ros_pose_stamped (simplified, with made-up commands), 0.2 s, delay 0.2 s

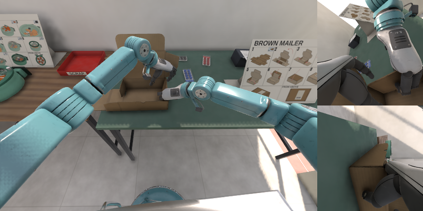R 584 -88 37, 64 6 -76, -4 100 5, 11, tips 16 39 122, 22 66 125, 4 63 125. L 625 -69 108, 18 4 -98, -31 95 -1, 90, tips 15 14 123, 21 -74 126, 4 -108 124. Base. Camera 166 -7 511, 60 -6 -80, -9 -100 0
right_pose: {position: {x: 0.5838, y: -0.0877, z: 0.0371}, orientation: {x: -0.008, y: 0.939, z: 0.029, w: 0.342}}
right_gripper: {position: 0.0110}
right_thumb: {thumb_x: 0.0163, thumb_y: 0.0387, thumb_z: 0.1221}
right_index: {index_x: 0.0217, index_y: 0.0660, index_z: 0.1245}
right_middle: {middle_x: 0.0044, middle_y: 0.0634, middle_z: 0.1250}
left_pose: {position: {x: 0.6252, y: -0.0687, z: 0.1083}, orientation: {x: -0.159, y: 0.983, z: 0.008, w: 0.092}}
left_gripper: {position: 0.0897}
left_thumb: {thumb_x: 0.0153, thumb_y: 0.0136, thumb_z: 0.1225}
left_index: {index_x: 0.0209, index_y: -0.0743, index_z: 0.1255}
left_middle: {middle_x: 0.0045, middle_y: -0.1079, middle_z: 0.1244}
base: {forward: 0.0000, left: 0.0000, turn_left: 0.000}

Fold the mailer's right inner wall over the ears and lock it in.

right_pose: {position: {x: 0.5835, y: -0.0877, z: 0.0371}, orientation: {x: -0.007, y: 0.939, z: 0.031, w: 0.343}}
right_gripper: {position: 0.0004}
right_thumb: {thumb_x: 0.0203, thumb_y: 0.0603, thumb_z: 0.1122}
right_index: {index_x: 0.0207, index_y: 0.0512, index_z: 0.1195}
right_middle: {middle_x: 0.0047, middle_y: 0.0517, middle_z: 0.1200}
left_pose: {position: {x: 0.6339, y: -0.0844, z: 0.1063}, orientation: {x: -0.083, y: 0.992, z: 0.007, w: 0.099}}
left_gripper: {position: 0.0861}
left_thumb: {thumb_x: 0.0154, thumb_y: 0.0139, thumb_z: 0.1218}
left_index: {index_x: 0.0209, index_y: -0.0652, index_z: 0.1255}
left_middle: {middle_x: 0.0045, middle_y: -0.1089, middle_z: 0.1244}
base: {forward: 0.0001, left: 0.0001, turn_left: 0.000}
